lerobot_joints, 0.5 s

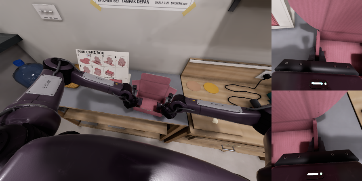R joints 71 39 -107 110 -49 -56 150, 467 -120 23, 56 -3 -83, -6 -100 0, 9. L joints 80 34 -116 110 -44 -51 149, 480 90 33, 58 -4 -81, -6 -100 0, 9. Torso joints 756. Base. Head 13 54. Camera 121 15 657, 57 13 -81, 22 -98 0
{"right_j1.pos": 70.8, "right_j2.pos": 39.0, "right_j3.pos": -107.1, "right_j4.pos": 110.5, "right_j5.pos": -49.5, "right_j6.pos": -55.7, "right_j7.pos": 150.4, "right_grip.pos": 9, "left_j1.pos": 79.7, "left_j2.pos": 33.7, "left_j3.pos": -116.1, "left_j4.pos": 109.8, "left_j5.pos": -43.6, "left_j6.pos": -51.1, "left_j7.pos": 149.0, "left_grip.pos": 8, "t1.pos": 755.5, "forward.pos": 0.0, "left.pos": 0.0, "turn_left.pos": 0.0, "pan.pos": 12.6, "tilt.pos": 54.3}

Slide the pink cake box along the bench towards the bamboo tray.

{"right_j1.pos": 70.7, "right_j2.pos": 39.1, "right_j3.pos": -106.5, "right_j4.pos": 110.9, "right_j5.pos": -50.5, "right_j6.pos": -55.8, "right_j7.pos": 151.0, "right_grip.pos": 8, "left_j1.pos": 79.0, "left_j2.pos": 33.4, "left_j3.pos": -116.3, "left_j4.pos": 109.3, "left_j5.pos": -42.8, "left_j6.pos": -51.7, "left_j7.pos": 148.3, "left_grip.pos": 7, "t1.pos": 753.9, "forward.pos": 0.0, "left.pos": -0.1, "turn_left.pos": 0.0, "pan.pos": 12.6, "tilt.pos": 54.3}
